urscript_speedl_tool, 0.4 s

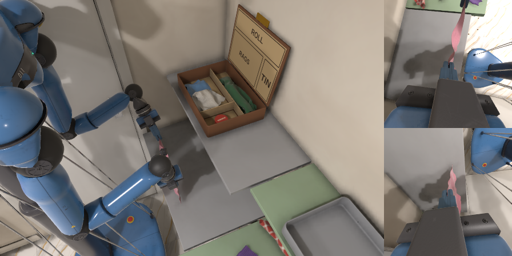R -122 949 532, 10 96 26, -93 18 -31, 2. L -198 907 739, 39 81 -44, -89 21 -40, 2. Base. Camera 1196, -4 75 65, 100 5 0

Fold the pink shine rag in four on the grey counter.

speedl(in_tool([0.004, -0.014, -0.038, 0.05, 0.29, -0.07]), a=5) # right
rq_move(255) # right
speedl(in_tool([-0.022, 0.015, 0.029, 0.02, -0.03, -0.17]), a=5) # left
rq_move(240) # left
set_base([0.000, 0.000, 0.000])
